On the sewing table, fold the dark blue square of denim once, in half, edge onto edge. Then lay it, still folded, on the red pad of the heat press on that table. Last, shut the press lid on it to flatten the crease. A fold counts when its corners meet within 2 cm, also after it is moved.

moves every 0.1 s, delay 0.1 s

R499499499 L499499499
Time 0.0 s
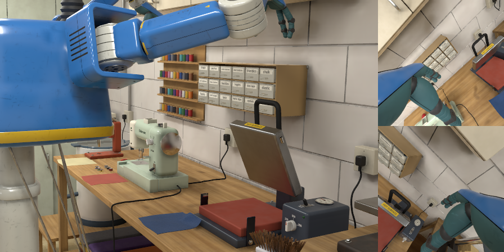C509 R557487619500600500588500547096t515488623i521606624m504606625e526480534 L465492700500600500412500453096t515512623i521394624m504394625e380485723

B495500500
B486500500
B478500500
R493495495 B481500500
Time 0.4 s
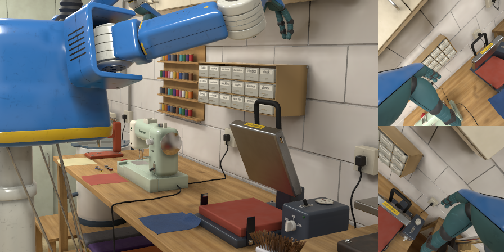C509 R554488617499600500588501547096t515488623i521606624m504606625e522480532 L462493698499600499412499453096t515512623i521394624m504394625e375485720

hold
hold
hold
hold
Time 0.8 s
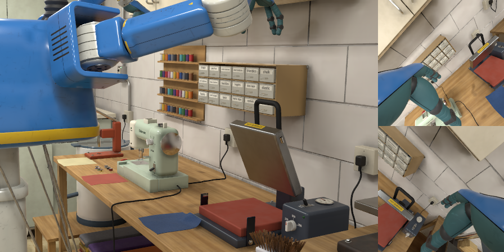C509 R549487615500600500588500547096t515488623i521606624m504606625e520480531 L458492696500600500412500453096t515512623i521394624m504394625e373486719

hold
hold
hold
hold
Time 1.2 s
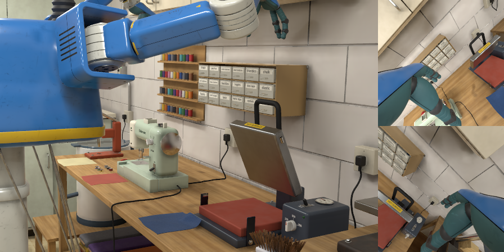C509 R550487615500600500588500547096t515488623i521606624m504606625e520480531 L458492696500600500412500453096t515512623i521394624m504394625e373485719

hold
hold
L503504500t500497501i500503501m500504500
R500499499 L500506498t500489501i500512501m500512500
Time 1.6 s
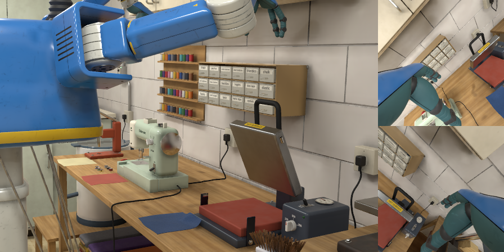C509 R551488616500600500588500547096t515488623i521606624m504606625e520480531 L459493696500600500412500453096t515511623i521396625m504396625e373486719

L498504496t500489501m500512500
Lt500487500i500512500m500512500
Lt500489500i500510500m500512500
L499498499t500488500i500512500m500512500
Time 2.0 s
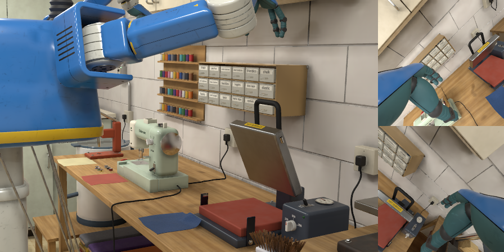C509 R550487615500600500588500547096t515488623i521606624m504606625e520480531 L459494695500600500412500453072t515497624i521410626m504409625e373486719

Lt500488500i500511500m500512500
Lt500493500i500502500m500501500
Lt501480498i500510499m500505499
L498498498t500499500i500502500m500501500
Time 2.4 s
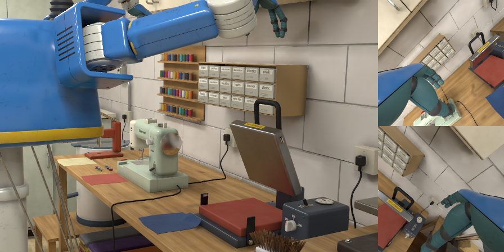C509 R551487615500600500588500547096t515488623i521606624m504606625e520480531 L459494696500600500412500453045t516480624i521422625m504419625e373486719

Lt501485497i500514498m500509498
L498498498t499506500i500498500m500502500
hold
Lt499509501i500494501m500498501
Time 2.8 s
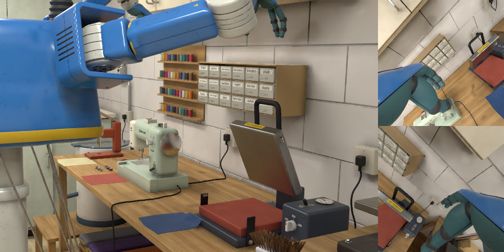C509 R551487615500600500588500547096t515488623i521606624m504606625e520480531 L459494695500600500412500453042t515480624i521424625m504423625e373486719

hold
L500499499
L503504502
L510512506499499500500
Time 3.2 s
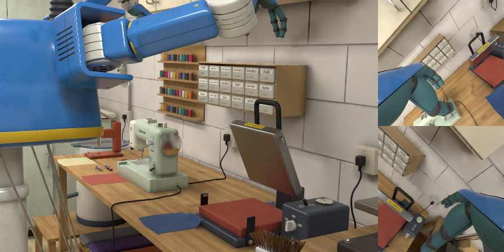C509 R551487615500600500588500547096t515488623i521606624m504606625e520480531 L460495696500600500412500453048t515485624i521422626m504422625e373486720

L517523511498499500500e513519506
L525535515498499500500e517528508
L530548518498499500500e519535507
Re500501500 L532560518498498501500e519543506
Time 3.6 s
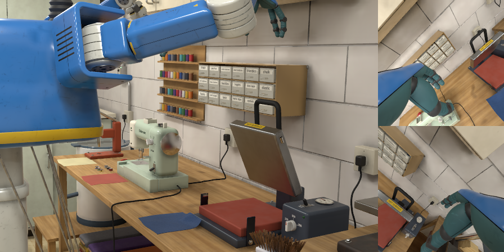C509 R551487615500600500588500547096t515488623i521606624m504606625e520480531 L471512703499600496413498451048t515485624i521422626m504422625e379496722

L532573517498498501500e519551503
L530585513499498500500e516561498
L524595507499498500500e510566492
L518603499e506570485
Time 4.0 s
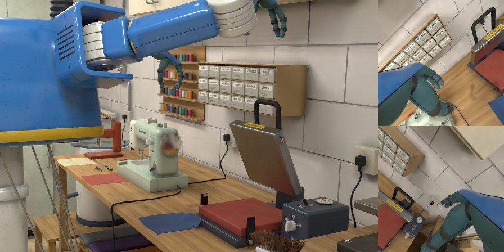C509 R551487615500600500588500547096t515488623i521606624m504606625e520480531 L482548708498600493414495449048t515485624i521422626m504422625e385520722

L511606490501500501500e501571478
L504606480e496571471
L496602469503501500500e490568464
L490596460503502500500e486563457
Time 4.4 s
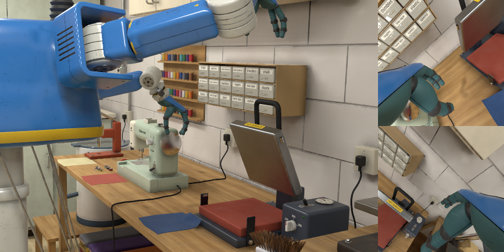C509 R551487615500600500588500547096t515488623i521606624m504606625e520480531 L484591699496600495414494450048t515485624i521422626m504422625e383548711

L485586452503503499500e483556453
L483575447502504499500e481550450
L482561447502504498500e481541451
L483549448502504498500e482533452
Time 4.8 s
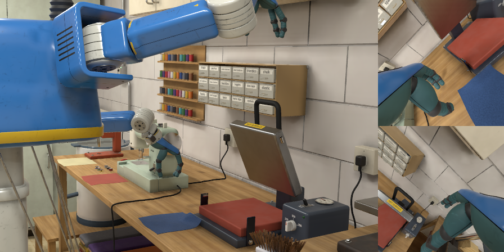C509 R551487615500600500588500547096t515488623i521606624m504606625e520480531 L477621678498600498411497454048t515485624i521422626m504422625e376569691

L485537452502503498500e485525457
L488527459501503498500e488518464
L490519467e490513471
L493511477501502499500e493508480
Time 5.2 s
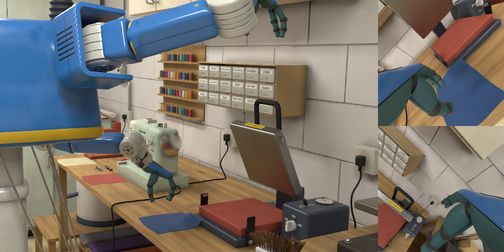C509 R551487615500600500588500547096t515488623i521606624m504606625e520480531 L473632663500600500410499457048t515485624i521422626m504422625e370577675

L496505488
L498501495
hold
hold
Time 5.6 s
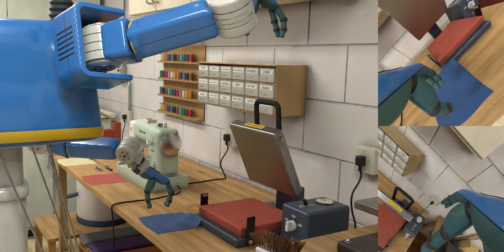C509 R551487615500600500588500547096t515488623i521606624m504606625e520480531 L472633661500600500409500458048t515485624i521422626m504422625e369578672

hold
hold
hold
L499499501
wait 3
L498507499500499500500
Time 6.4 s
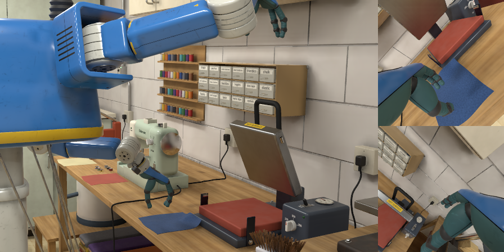C509 R551487615500600500588500547096t515488623i521606624m504606625e520480531 L472633661500600500409500458048t515485624i521422626m504422625e369578673

L498517499
L497525498500498500500
L498527499
L498523499
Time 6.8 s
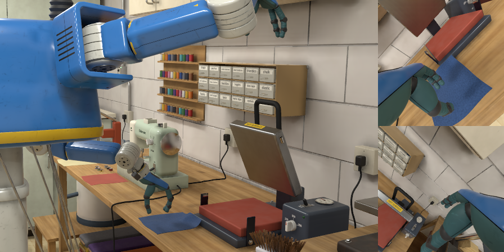C509 R551487615500600500588500547096t515488623i521606624m504606625e520480531 L472641660500600500410500456048t515485624i521422626m504422625e369579669

L499517499500499500500
L499513499
L499511500
L499506500
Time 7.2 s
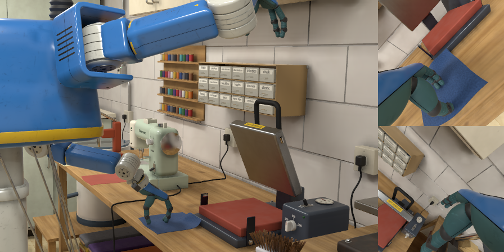C509 R551487615500600500588500547096t515488623i521606624m504606625e520480531 L472648660500600500411500455048t515485624i521423625m504422625e370580667

hold
Li500498500
Lt501499501
hold
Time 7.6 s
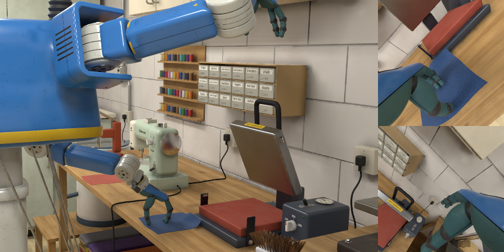C509 R550487615500600500588500547096t515488623i521606624m504606625e520480531 L472648660500600500411500455048t514485624i521423625m504422625e370580667

L495505503m500499501
L491505508500499500500t502499501i501498501
L486505513500498500500
L483506517500497500500
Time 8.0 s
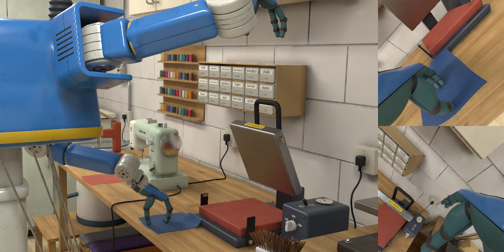C509 R551487614500600500588500547096t515488623i521606624m504606625e520480531 L471648661500600500411500455047t518483625i521421626m504421625e368579668

L482506517t497501500i500501500
L484506515t496502500i500501499
L486501511501499501500m499500500e492495507
L488493505501499503500t495503500
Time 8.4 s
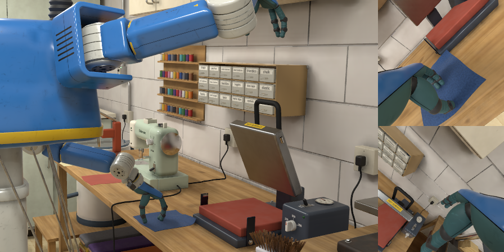C509 R551487614500600500588500547096t515488623i521606624m504606625e520480531 L466647667500600499412500453046t518483625i521422625m504421626e364577671

L488489499501500506500
L485490494502500509500t499501500
L485498493502500509500t501500500
L490507495501500506500
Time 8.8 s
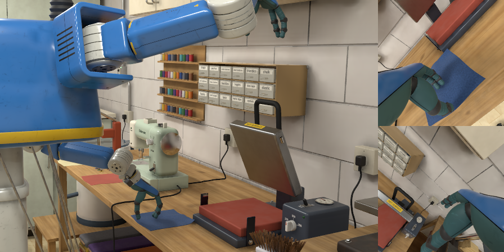C509 R551487615500600500588500547096t515488623i521606624m504606625e520480531 L460645666491600501413492452049t514485625i521422625m504421626e362577671

L495510497501500501500
L497507499503500496500m501500500
L495506498505501492500i500499501
L492507497507501488500
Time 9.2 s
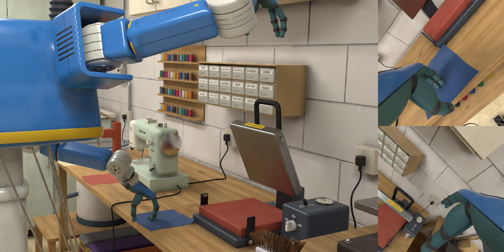C509 R551487615500600500588500547096t515488623i521606624m504606625e520480531 L458647666494600506412497452048t515485625i521423625m504421626e360577669

L490508496508501486500
L489509495508501485500i500499501
L489509496508502485500
L489508496508502485500i500503500e482498469
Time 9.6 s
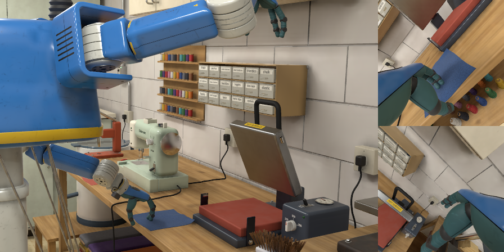C509 R551487615500600500588500547096t515488623i521606624m504606625e520480531 L456649665513598516413519454050t515485625i521418626m504421626e351576658

L490508496508501485500e485498466
L490508496509501485500i500505500m499502500e490499468
L489509496509502485500i500505500
L490509495508502485500i500505499
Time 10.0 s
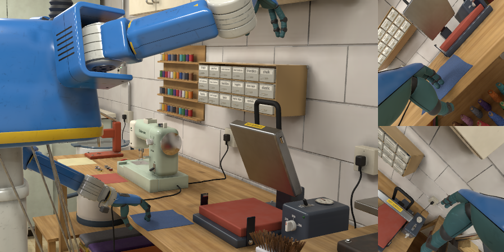C509 R551487615500600500588500547096t515488623i521606624m504606625e520480531 L454651664534590528419543459050t515485625i521419626m504420626e346575647

L491508495507502485500i500506499m500503499
L492508497507502485500i501507499
L494507498507502487500
L495505498505501491500i501507500
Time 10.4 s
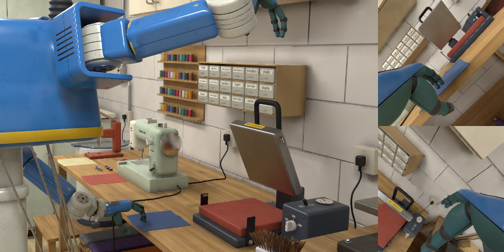C509 R551487615500600500588500547096t515488623i521606624m504606625e520480531 L452654663555575537431565468049t515485625i521420625m504422625e350577653

L496503498504501492500
L497500499505501491500i500507499
L498498499504501491500t500497499i499503499
L500497500t501491499i499504499m500502500
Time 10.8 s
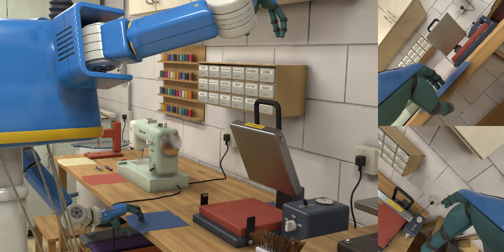C509 R551487615500600500588500547096t515488623i521606624m504606625e520480531 L451654662563566540439574473046t515485625i522424625m504423625e354578654

L502497500499500498500t500499500i500500501m500500501
L503496499498500498500t500495499i500503500m500501500
L502496499498500498500t500497500i500503500m500504500
L502497499498500499500t500496500i500504500m500505500
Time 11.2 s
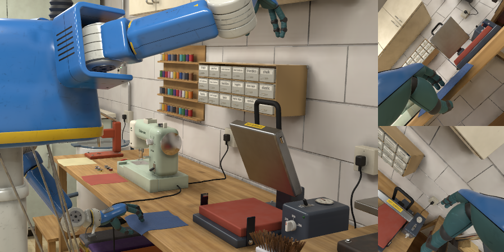C509 R551487615500600500588500547096t515488623i521606624m504606625e520480531 L452653662566564540442577472040t515480624i521426625m504424625e355579654

L502497500498500499500t500497500i500504500
L502496500498500499500t500497500m500504500
L502496500498500499500t500497500i500504500m500505500
L501497500498500499500i500504500m500505500
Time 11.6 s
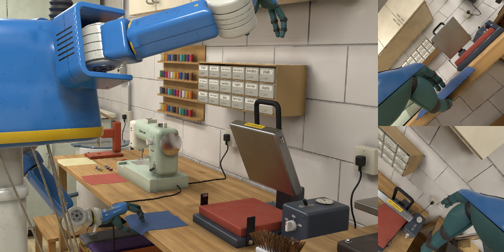C509 R551487615500600500588500547096t515488623i521606624m504606625e520480531 L454652662567564538443577470031t516476624i521430625m504430625e355579655

L500497500t500497500i500504500m500505500
L499496499t500497500i500504500m500505500
L498496499t499497500i500504500m500505500
L498497499t499497500i500504500m500505500
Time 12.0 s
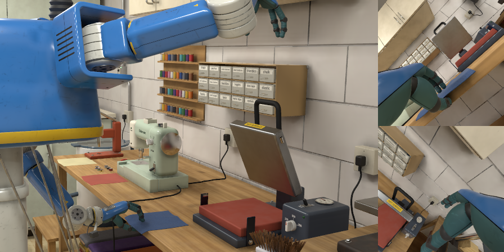C509 R551487615500600500588500547096t515488623i521606624m504606625e520480531 L454651662567564537443577469022t516473624i521435625m504436625e354578655

L497497499t500491500i500504500m500505500
L497497498t500496500i500504500m500505500
L497496499t500496500i500504500m500505500
L498496499t500496500i500504500m500505500
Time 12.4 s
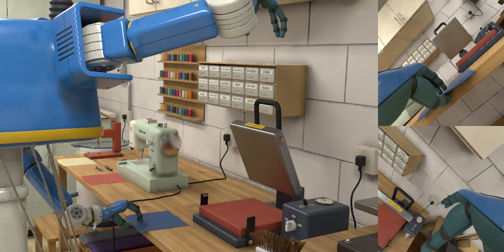C509 R551487615500600500588500547096t515488623i521606624m504606625e520480531 L453650661567564537443577469011t515467624i521440625m504442625e353578655

L498497499i500504500m500505500
Lt500496500i500505500m500505500
Lt500496500i500505500m500505500
Lt500496500i500505500m500506500
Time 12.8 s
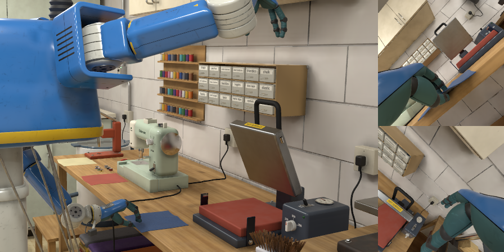C509 R551487615500600500588500547096t515488623i521606624m504606625e520480531 L453649661567564537443577469002t515463624i521445625m504447626e352577655

Lt500495500i500506500m500506500
Lt500493500i500506499m500504499
Lt500494499i500507498m500502498
Lt501489497i499506498m501506497
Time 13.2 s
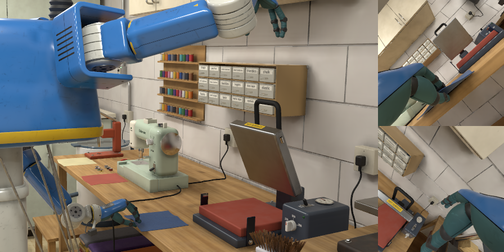C509 R551487615500600500588500547096t515488623i521606624m504606625e520480531 L453649661567564537444577469000t515463626i522448626m504448627e352577655

Lt501483494i499510496m501509496
Lt502478492i498513495m501510496
hold
hold
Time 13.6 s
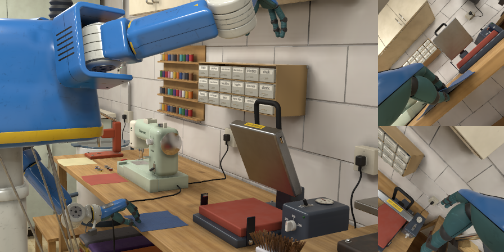C509 R551487615500600500588500547096t515488623i521606624m504606625e520480531 L453649661567564537444577469000t515463626i521449626m504450627e352577655

hold
hold
L501497501498500504500e493497497
L503492503496500508500
L506487504493500512500
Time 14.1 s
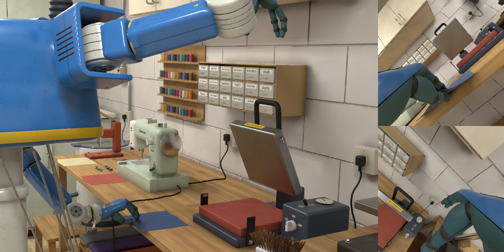C509 R551487615500600500588500547096t515488623i521606624m504606625e520480531 L453648661565567536441574468000t515463626i521449626m504451626e350576654

L508483505492500515500
L509481505491500516500
L510481505492500516500
L511483506493500514500
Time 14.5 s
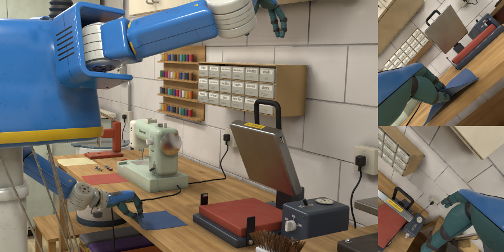C509 R551487615500600500588500547096t515488623i521606624m504606625e520480531 L457642663546585526426553459000t515463626i521449626m504451626e343574646

L512485506493500512500
L512488507493500513500
L514491507492501516500
L515493508491501517500
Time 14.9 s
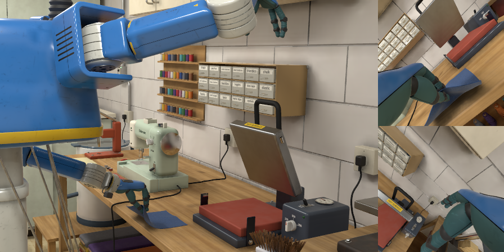C509 R551487614500600500588500547096t515488623i521606624m504606625e520480531 L461637665532593519419537455000t515463626i521449626m504451626e347575654

L516494509490500518500
L516496509490500518500
L517498508491500517500
L518500508491500517500
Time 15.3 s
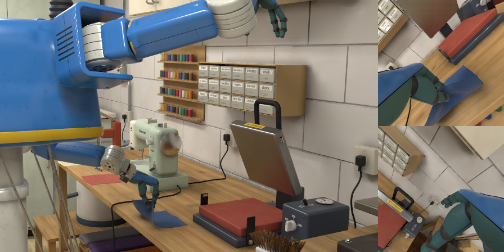C509 R551487615500600500588500547096t515488623i521606624m504606625e520480531 L468636669506600504412507453000t515463626i521449626m504451626e361577670

L520503509491500517500
L521506510491500517500
L521509511491500517500e550498518
L520510511490500517500
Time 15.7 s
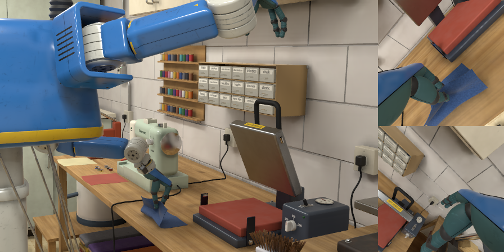C509 R551487615500600500588500547096t515488623i521606624m504606625e520480531 L475639673481598492414479454000t515463626i521449626m504451626e381577679

L519511510491500517500
L518512509491500517500
L516512509492500516500
L513510507492500514500
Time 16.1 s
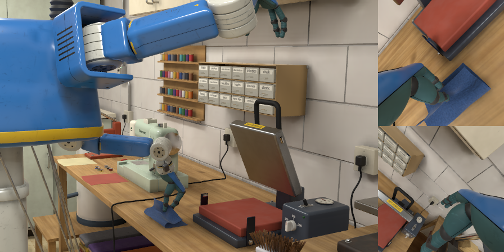C509 R551487615500600500588500547096t515488623i521606624m504606625e520480531 L481643676461590481421456457000t515463626i521449626m504451626e401575681

L510507505494500510500
L506504503496500507500t502480493i499511496m501506497
L502500501t501493496i500499499m500495499
Lt501511499i501483501m500480500
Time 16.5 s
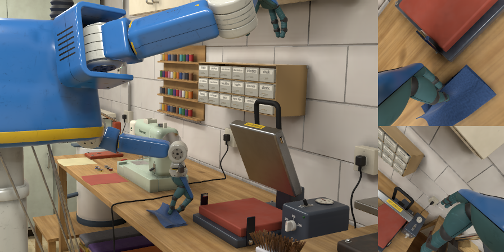C509 R551487615500600500588500547096t515488623i521606624m504606625e520480531 L485646678448581474428442462000t515463626i521449626m504451626e411573681

L499496500t500519499i500477501m500476501
L500494501t500522500i500475499m500482500
L503491502t500514500i500482498m500485500
L506488504i500487498m500488499
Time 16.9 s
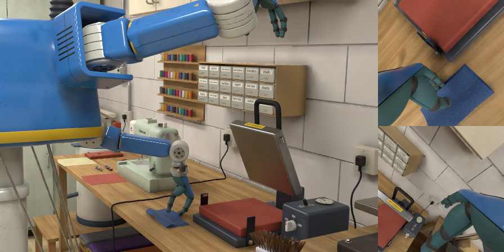C509 R550487615500600500588500547096t515488623i521606624m504606625e520480531 L485644678449582474428442462035t515480625i521430626m504430626e411572681

L510483506i500492498m500494499
L507481505502500498500i500499500m500499500
L499482500504500495500i500503501m500502500
L488487495506500491500t500499500
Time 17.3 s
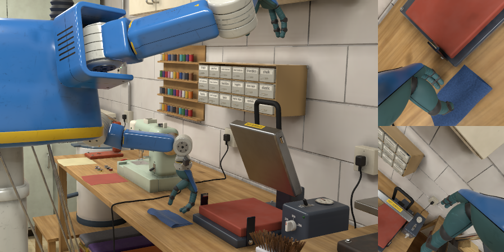C509 R551488615500600500588500547096t515488623i521606624m504606625e520480531 L488638680451584476426446460047t515483625i521421625m504423625e410571683

L479491491509501488500
L474493489510501486500
L473494488510501485500
L474495488510501485500
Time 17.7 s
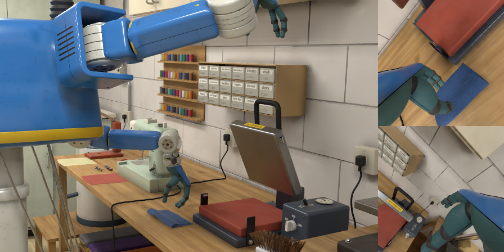C509 R551487615500600500588500547096t515488623i521606624m504606625e520480531 L481635677466593487418463455044t515482625i521423625m504423625e392575683

L475496489509501486500
L478496490508500488500
L483497492506500491500
L489497495504500495500e484499499
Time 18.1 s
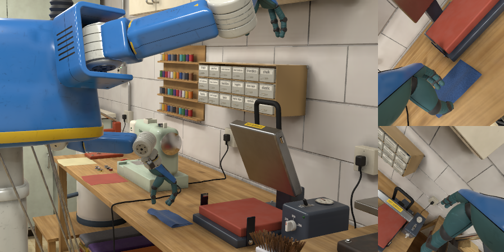C509 R551487615500600500588500547096t515488623i521606624m504606625e520480531 L472634673485599500413487453044t515482625i521423625m504423625e376576680

L495498498502500498500
hold
L500499500500500500500
hold
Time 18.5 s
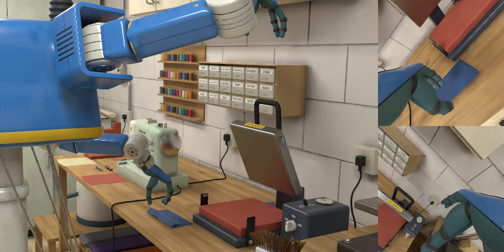C509 R551487615500600500588500547096t515488623i521606624m504606625e520480531 L471634672487599502413489453044t515482625i521423625m504423625e374575680

L499499499
L501505500500499500500
L504513501500498500500
L507519502500497500500
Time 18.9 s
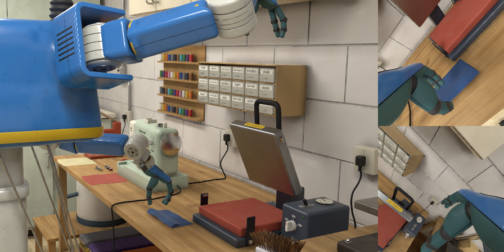C509 R551487615500600500588500547096t515488623i521606624m504606625e520480531 L471635673487599502413489452044t515482625i521423625m504423625e375576679

L508521502500496500500
L507519502
L504514500500498499500
L501511500
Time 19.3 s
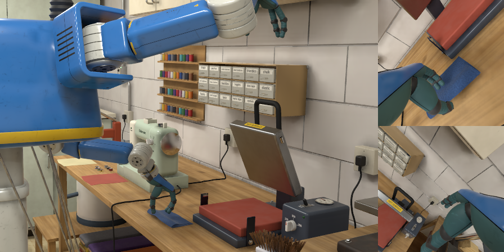C509 R551487615500600500588500547096t515488623i521606624m504606625e520480531 L475644673486599501415489448044t515482625i521423625m504423625e379578676

L498510499
L490507495501500499500
L480504489501500499500
L470504483502500498500
